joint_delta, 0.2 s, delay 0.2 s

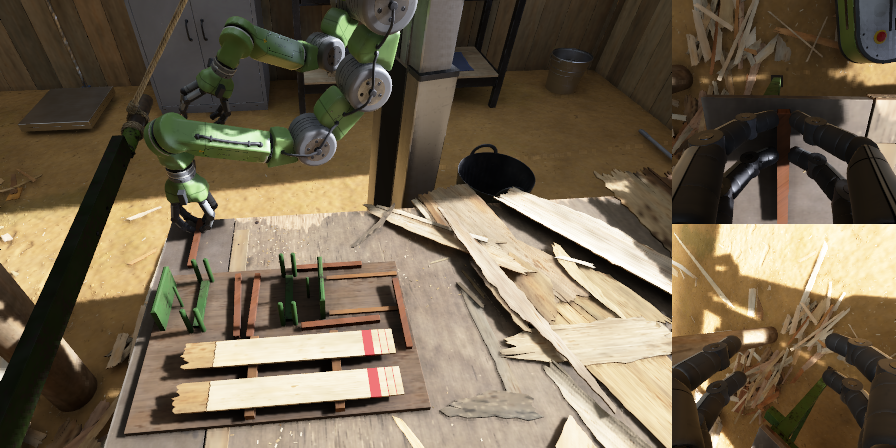R joints -27 -44 76 86 122 111 -22, 466 -113 865, 55 -14 -82, -83 -17 -53, 73, tips 18 -45 147, 18 44 146, -18 44 146, -18 -44 146. L joints 1 9 23 76 126 142 111, 519 191 739, 0 -1 -100, -97 23 0, 7, tips 18 11 146, 18 -12 145, -18 -12 145, -18 11 146. Torso joints 618. Base. Camera 413 994 1438, -21 -69 -69, -95 30 0

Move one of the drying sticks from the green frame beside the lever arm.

R500500500500500500500501t500500500i500500500m500500500r500500500 L500501495501505493506493t500501500i500501500m500501500r500499500 B500500500
